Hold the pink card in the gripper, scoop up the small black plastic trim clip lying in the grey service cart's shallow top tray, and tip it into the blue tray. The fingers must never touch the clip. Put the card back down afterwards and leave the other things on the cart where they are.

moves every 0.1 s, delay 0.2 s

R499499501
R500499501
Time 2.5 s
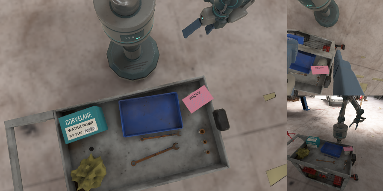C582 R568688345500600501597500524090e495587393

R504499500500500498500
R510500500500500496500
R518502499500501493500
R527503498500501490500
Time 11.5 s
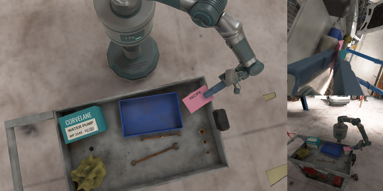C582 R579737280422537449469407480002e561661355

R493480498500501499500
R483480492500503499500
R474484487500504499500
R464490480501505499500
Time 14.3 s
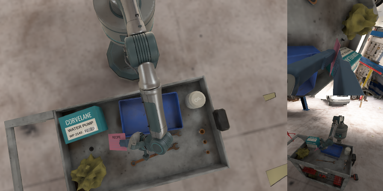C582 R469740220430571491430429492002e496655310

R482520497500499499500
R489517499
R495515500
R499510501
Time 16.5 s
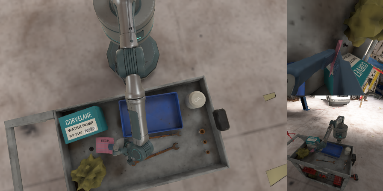C582 R454753213434575496425434495002e487672305

R476495508500491497500
R476496509500488497500
R475496509500487497500
R476496507501488497500
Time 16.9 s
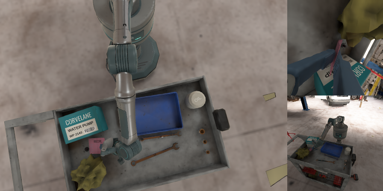C582 R443752215438578488423437486002e480658308

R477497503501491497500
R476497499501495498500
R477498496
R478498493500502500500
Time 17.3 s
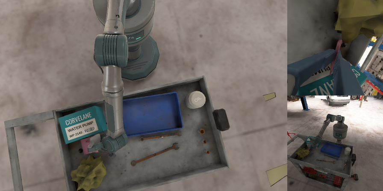C582 R432751215444580481424441475002e472651310

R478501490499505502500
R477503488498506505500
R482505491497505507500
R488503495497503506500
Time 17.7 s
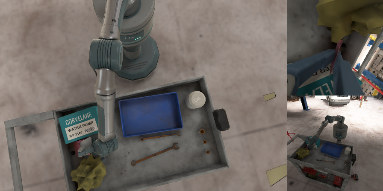C582 R422752211441579484424439479002e468660307

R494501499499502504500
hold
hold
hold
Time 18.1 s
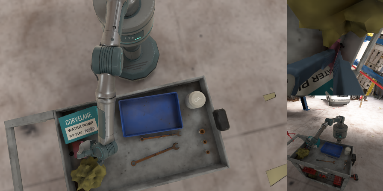C582 R419754209436575485427434483002e468666306

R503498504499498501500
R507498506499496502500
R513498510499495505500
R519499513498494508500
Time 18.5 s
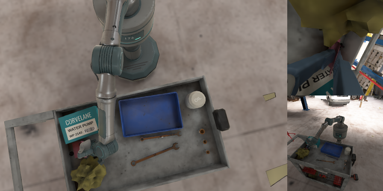C582 R420754210435573482429432481002e469662307

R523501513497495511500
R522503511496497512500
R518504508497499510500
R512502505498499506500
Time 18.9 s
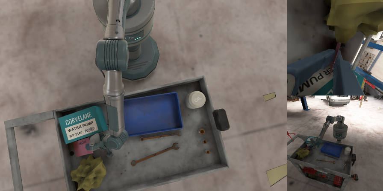C582 R428755214427563475440422480002e476657308

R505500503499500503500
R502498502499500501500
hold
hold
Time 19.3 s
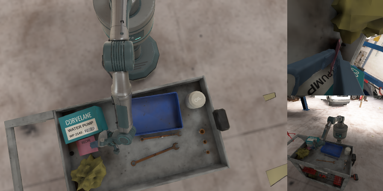C582 R431756216423558473445418481002e479658308

R478498493500502500500
R459498486501504500500
R466500489
hold
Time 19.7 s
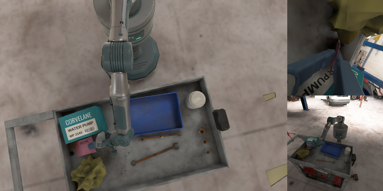C582 R423756212422558476444419482002e475663306

hold
hold
R500498501
hold
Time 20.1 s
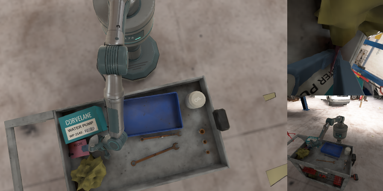C582 R420756211422558476445419482002e473664306

hold
hold
hold
R497488501500500498500
